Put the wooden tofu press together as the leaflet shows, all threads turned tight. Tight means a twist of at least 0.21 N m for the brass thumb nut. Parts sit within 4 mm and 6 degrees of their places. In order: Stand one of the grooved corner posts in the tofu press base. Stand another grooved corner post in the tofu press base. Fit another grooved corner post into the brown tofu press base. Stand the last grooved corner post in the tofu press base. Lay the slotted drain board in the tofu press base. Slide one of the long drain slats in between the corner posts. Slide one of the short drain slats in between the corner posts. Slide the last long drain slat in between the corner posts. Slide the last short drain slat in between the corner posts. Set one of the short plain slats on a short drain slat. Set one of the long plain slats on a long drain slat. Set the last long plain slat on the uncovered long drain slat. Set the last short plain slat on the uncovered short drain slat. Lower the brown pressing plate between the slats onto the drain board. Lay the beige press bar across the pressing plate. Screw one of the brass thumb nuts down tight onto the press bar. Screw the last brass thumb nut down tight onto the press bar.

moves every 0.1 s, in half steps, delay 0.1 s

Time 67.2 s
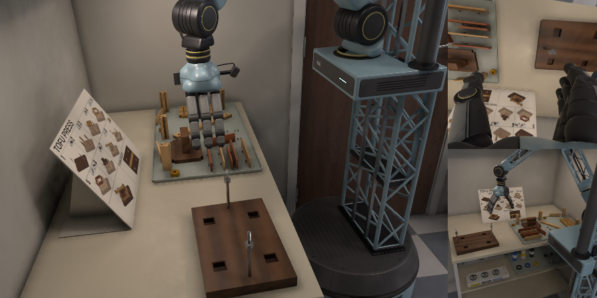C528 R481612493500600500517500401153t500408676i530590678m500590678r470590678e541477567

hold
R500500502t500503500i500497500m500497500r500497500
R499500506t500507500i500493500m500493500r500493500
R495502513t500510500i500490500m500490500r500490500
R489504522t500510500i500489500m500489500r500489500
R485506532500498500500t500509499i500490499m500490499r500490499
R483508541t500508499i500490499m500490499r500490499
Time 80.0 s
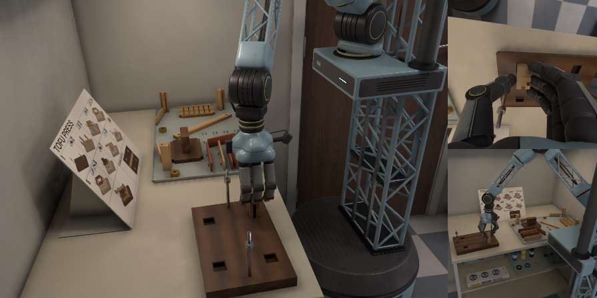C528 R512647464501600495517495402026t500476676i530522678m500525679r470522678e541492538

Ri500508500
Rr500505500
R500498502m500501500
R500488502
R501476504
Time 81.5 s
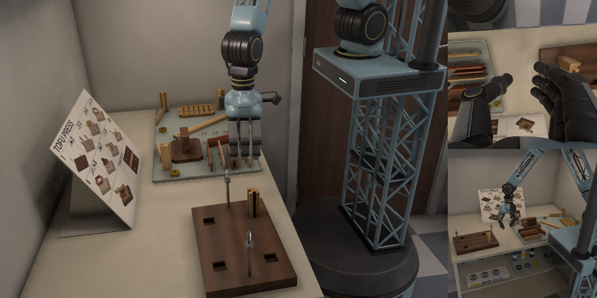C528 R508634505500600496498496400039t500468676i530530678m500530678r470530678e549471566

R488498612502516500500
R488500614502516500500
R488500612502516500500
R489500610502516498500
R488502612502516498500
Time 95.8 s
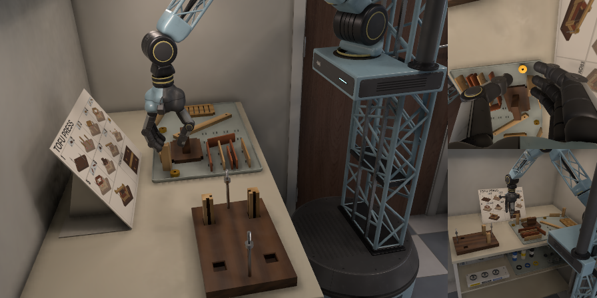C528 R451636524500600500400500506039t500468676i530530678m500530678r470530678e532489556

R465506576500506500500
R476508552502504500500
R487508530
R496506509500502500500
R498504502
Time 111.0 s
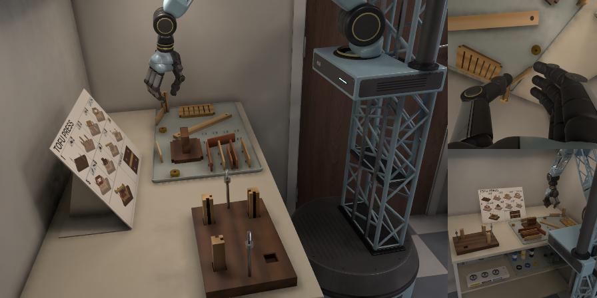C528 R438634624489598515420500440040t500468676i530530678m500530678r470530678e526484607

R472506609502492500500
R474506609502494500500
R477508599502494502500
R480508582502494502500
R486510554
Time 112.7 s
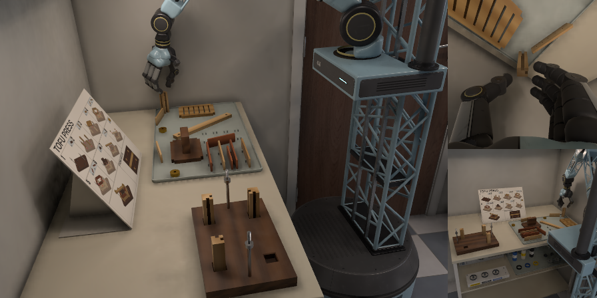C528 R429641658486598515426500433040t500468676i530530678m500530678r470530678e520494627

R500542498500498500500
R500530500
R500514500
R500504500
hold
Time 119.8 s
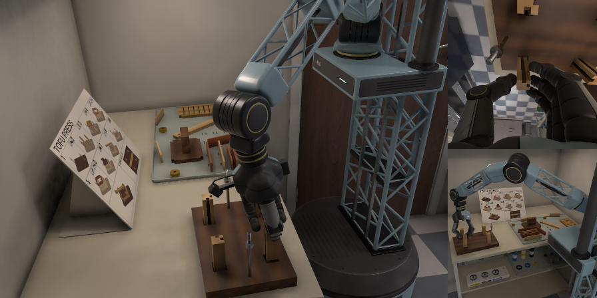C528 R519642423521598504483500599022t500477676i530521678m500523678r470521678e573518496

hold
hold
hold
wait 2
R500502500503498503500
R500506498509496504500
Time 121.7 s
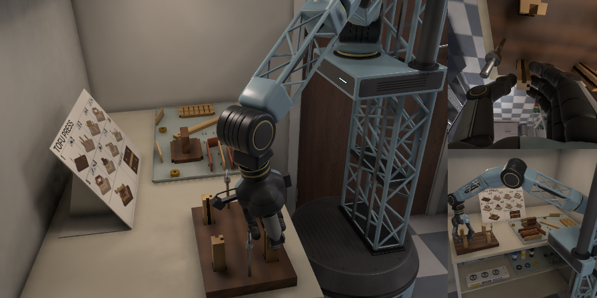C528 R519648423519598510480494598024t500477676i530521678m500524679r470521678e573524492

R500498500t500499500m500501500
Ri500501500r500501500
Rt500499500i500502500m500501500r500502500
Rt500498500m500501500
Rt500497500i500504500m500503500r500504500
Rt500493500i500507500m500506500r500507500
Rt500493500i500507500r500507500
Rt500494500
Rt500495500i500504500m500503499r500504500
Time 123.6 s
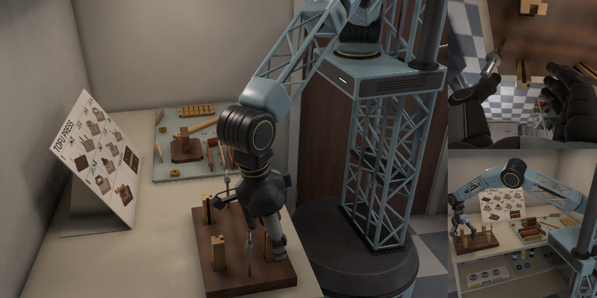C528 R519648423519598510480494598096t500440676i530558678m500559678r470558678e573524492

Rt500487500i500512500m500512500r500512500
Rt500486500i500512500m500511500r500512500
Rt500488500i500512500m500511500r500512500
Rt500488500i500511500m500511500r500511500
Rt500488500i500511500m500512500r500511500
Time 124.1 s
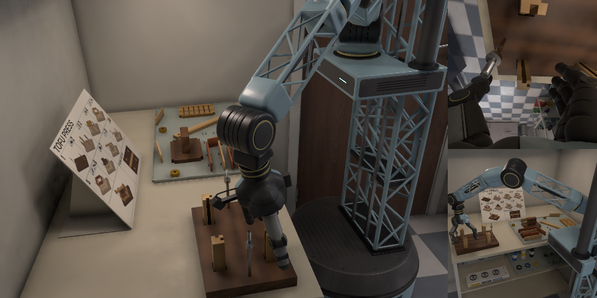C528 R519648423519598510480494598131t500422676i530577678m500576678r470577678e573524492

Rt500488499i500510500m500510500r500510500
Rt500490500i500507501m500507501r500507501
Ri500507500m500507500r500507500
Rt500495500
Rt500498500
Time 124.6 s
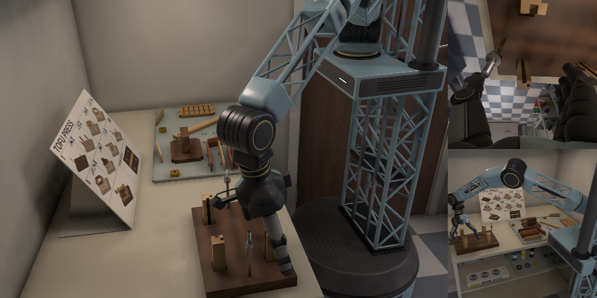C528 R519648423519598510480494598153t500408676i530590678m500590678r470590678e573524492

R500490502
R500478502
R501462515500498500500
R499450533500496500500
R495450562500494500500
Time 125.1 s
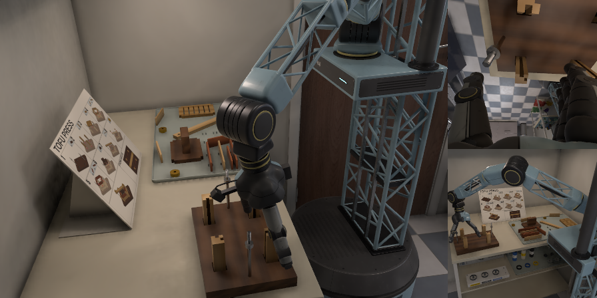C528 R519641426518598510479495598153t500407676i530591678m500591678r470591678e575518495

R493458589500492502500
R492472605500490502500
R493482609500488502500
R488490612502486502500
R486494612502486502500e504448540
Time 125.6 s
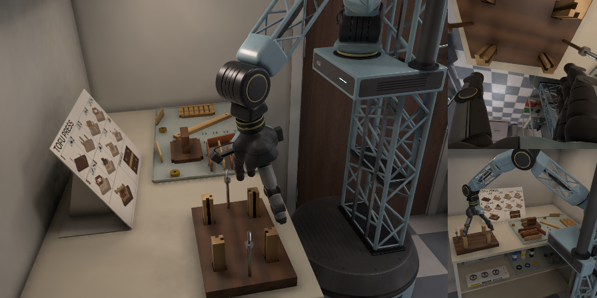C528 R516634453516598510469495595153t500407676i530591678m500591678r470591678e576498507

R487496610500486502500e502454539
R485498609500484502500
R480500610500482502500
R478502610502482502500
R479504608500482502500
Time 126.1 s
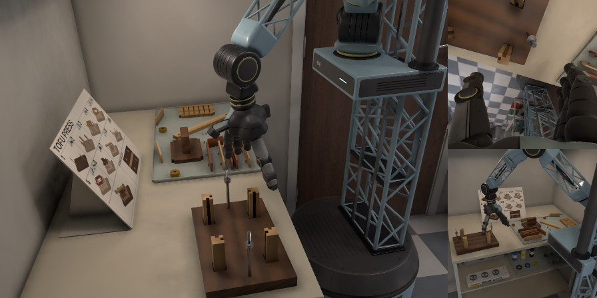C528 R512634482512599511455496589153t500407676i530591678m500591678r470591678e575486519

R479504608500482502500
R474504609499482504500
R472506609499480504500
R473506607500478502500
R472506609500478502500
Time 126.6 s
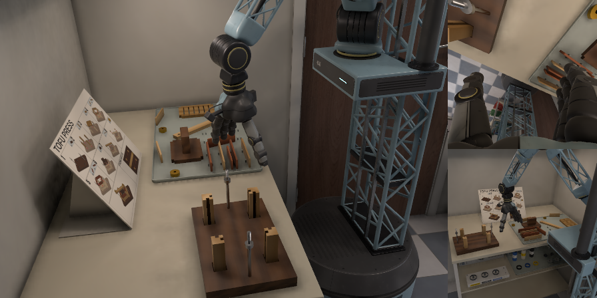C528 R505636511508599511440496580153t500407676i530591678m500591678r470591678e568478532

R470508608498480502500
R471508606498480502500
R471508606498478502500
R471508606497478503500
R469508608498478502500
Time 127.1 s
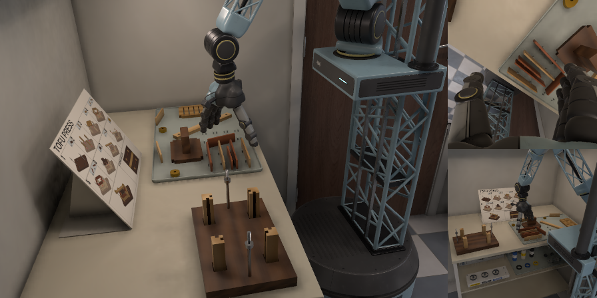C528 R498638540504600509425498566153t500407676i530591678m500591678r470591678e559474547

R469508608498478502500
R469508606498478502500
R471508606498478502500
R469510608498478502500
R469510608498478502500
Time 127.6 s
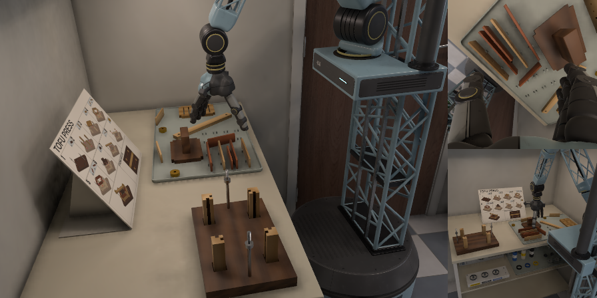C528 R489640568502600507413498549153t500407676i530591678m500591678r470591678e548472565

R469510606498480502500
R470510602498480502500
R470510602498480502500
R470510602498480500500
R469508604498478500500
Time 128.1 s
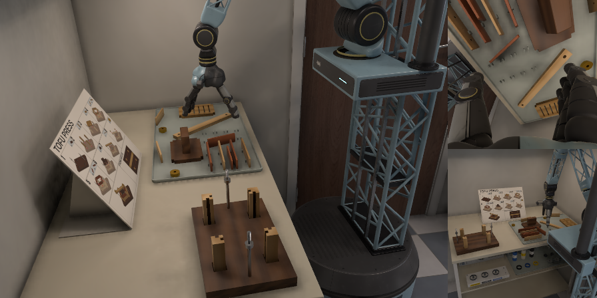C528 R481643596500600504405499530153t500407676i530591678m500591678r470591678e539474585

R469510604498478502500
R471512606498478502500
R469512608498478500500
R467512605498478500500
R467512605498480500500
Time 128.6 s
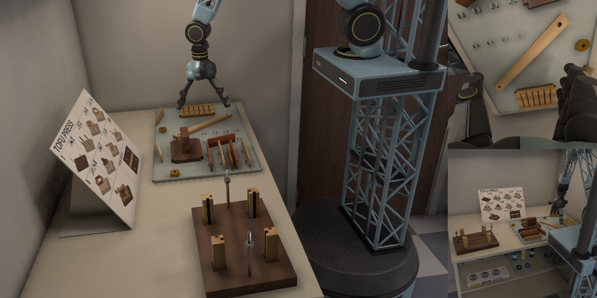C528 R473646624500600502400500510153t500407676i530591678m500591678r470591678e532478608

R469512608498480502500
R469516606498478502500
R471520596500480500500
R476524583500484500500
R482522555500488500500
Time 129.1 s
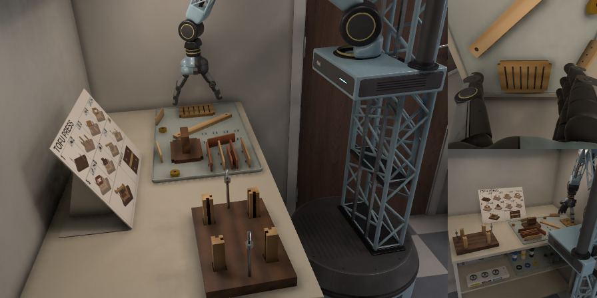C528 R465651650501600500400501491153t500407676i530591678m500591678r470591678e527487628

R491518533
R497514514502498502500
hold
R500502500
R500502500500500500500
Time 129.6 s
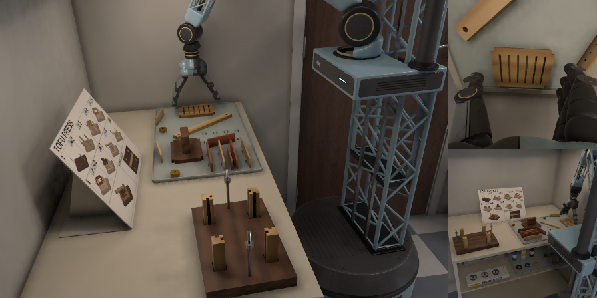C528 R464654654500600500401500488153t500407676i530591678m500591678r470591678e525489632

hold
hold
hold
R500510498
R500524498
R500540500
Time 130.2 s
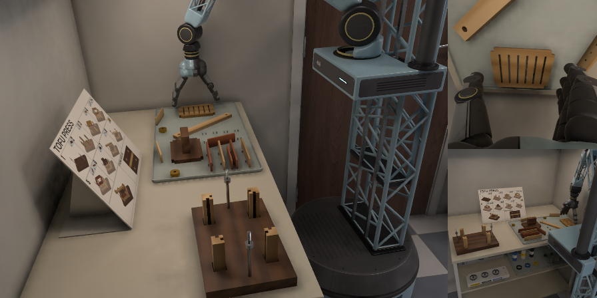C528 R464656654500600500401500488153t500407676i530591678m500591678r470591678e524491632

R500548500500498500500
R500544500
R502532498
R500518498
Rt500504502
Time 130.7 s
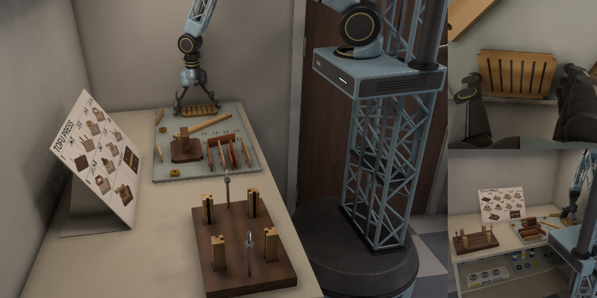C528 R464665654501600500401501487153t500403674i530591678m500591678r470591678e519497633

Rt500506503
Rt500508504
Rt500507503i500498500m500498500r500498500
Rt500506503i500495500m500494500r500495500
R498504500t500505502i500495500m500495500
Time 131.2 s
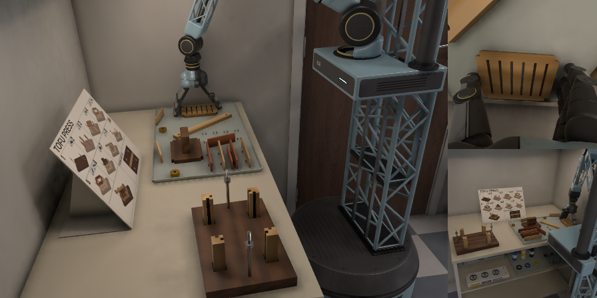C528 R464666654501600500401501487153t500403674i530590678m500590678r470590678e519497634

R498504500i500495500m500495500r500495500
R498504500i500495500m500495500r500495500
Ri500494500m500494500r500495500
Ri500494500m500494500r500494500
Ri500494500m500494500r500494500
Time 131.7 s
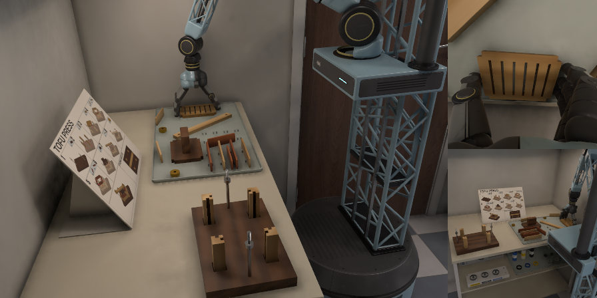C528 R463666654500600500401500487153t500405675i530584677m500583678r470583678e519497634

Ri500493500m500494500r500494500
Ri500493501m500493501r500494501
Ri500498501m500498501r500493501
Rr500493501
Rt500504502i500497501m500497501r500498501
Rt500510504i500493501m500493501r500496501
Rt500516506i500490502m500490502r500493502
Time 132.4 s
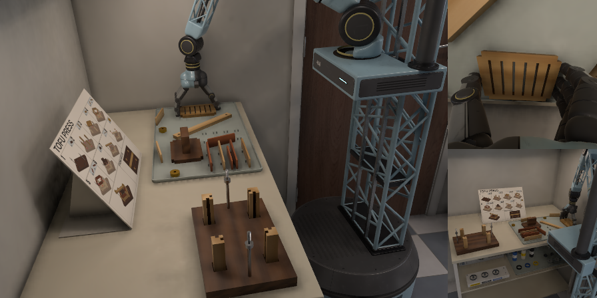C528 R464666654499600500401499487149t500406675i530579677m500579678r470578678e520497634

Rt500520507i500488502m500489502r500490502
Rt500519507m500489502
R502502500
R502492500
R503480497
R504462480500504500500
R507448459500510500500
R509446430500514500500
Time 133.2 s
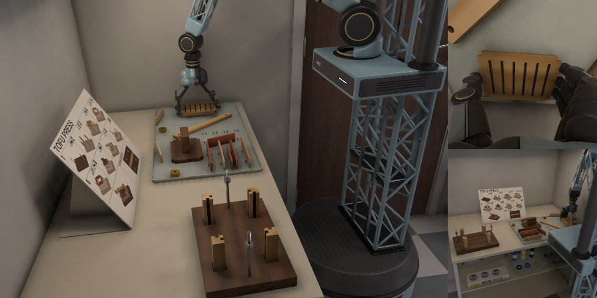C528 R464661652500600500401500489149t500406675i530578677m500578678r470578678e523492630

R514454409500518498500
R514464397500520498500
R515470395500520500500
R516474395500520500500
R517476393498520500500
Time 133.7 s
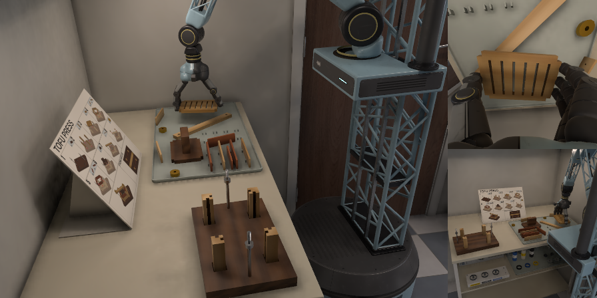C528 R468650627499600500400499507149t500406675i530578677m500578678r470578678e528482610

R515476393498520500500
R515476393500520498500
R515478393500522498500
R517480393500522500500
R517478393498520500500
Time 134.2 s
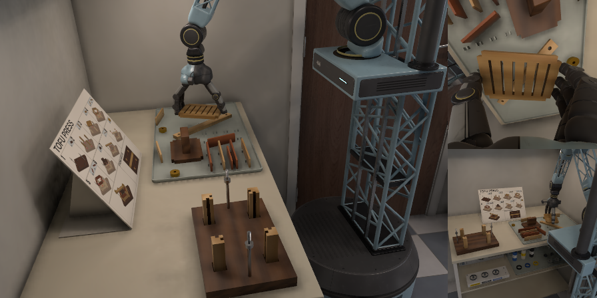C528 R472644598500600501404500527149t500406675i530578677m500578678r470578678e534477589

R517476393498520500500
R517478393500520500500
R517478393500520500500
R517480393498520498500
R517480393498520498500
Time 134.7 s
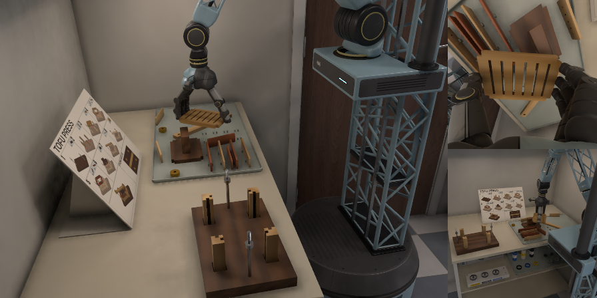C528 R476638569500600500411500545149t500406675i530578677m500578678r470578678e543474571

R517480393500520500500
R517478393500520500500
R517478393500520500500
R517480393500522500500e538504437
R517480391498522500500e538506439
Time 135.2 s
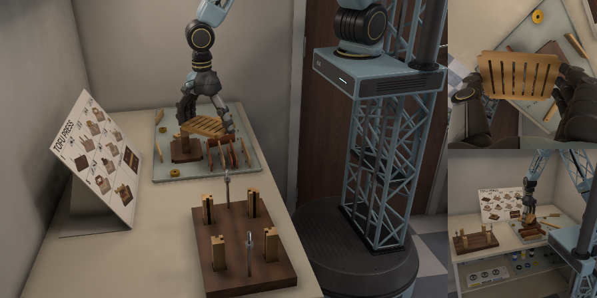C528 R481633541500600500421500561149t500406675i530578677m500578678r470578678e552474555

R519482392498520500500e535506444
R518482396500520500500e532508448
R518482396500520500500
R519482392500520500500
R519482394500522500500
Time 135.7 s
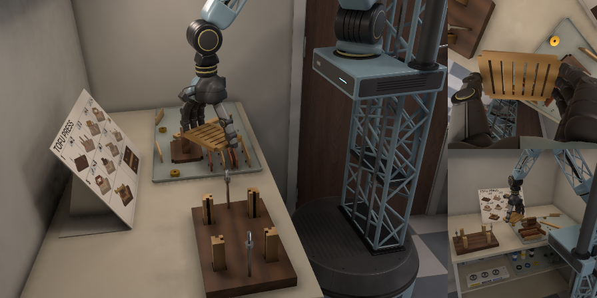C528 R486628512500600500435500576149t500406675i530578677m500578678r470578678e561476540

R521484394498522500500
R521486392498520502500
R521486394500522502500
R523490392500522500500
R523492392498522500500
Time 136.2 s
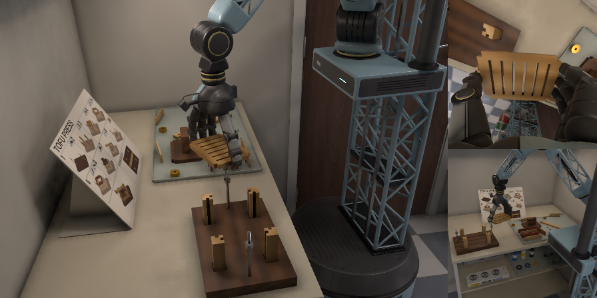C528 R491624483500600501452499588149t500406675i530578677m500578678r470578678e569482526

R523496394498522500500
R523500394498524500500
R525506393500524500500
R526520399500522500500
R524536409498520502500
